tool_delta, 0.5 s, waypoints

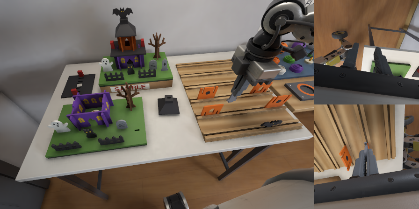R 244 310 314, 0 100 1, 14 1 -99, 4. L -468 271 85, 0 100 0, -4 0 100, 34. Base. Head -17 50. Camera 438, 0 77 64, 100 0 0

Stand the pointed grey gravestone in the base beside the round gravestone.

R385510478499500500496 L501500500 B500500500
